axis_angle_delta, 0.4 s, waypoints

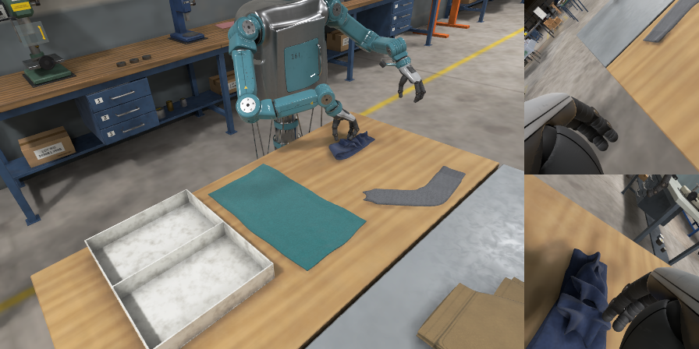R 407 -50 874, -2 -6 -100, 40 92 -6, 41, tips 15 19 124, 22 75 126, 4 75 125. L 447 335 931, 0 0 -100, -100 0 0, 60, tips 15 -9 125, 21 -84 126, 4 -84 126. Base. Camera 1220 -1058 1594, -67 48 -57, 63 77 -8

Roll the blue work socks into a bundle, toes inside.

right position: 0.0 -3.4 -3.7; rotation: 0.39 -0.18 -0.90 7.6; gripper: 5.0; thumb: 0.0 -0.5 0.0; index: 0.0 0.4 0.0; middle: 0.0 0.4 0.0
left position: 0.0 0.0 0.0; rotation: 0.97 0.18 0.19 0.1; gripper: 6.0; thumb: 0.0 0.0 0.0; index: 0.0 0.0 0.0; middle: 0.0 0.0 0.0
base: 0.0 0.0 0.0
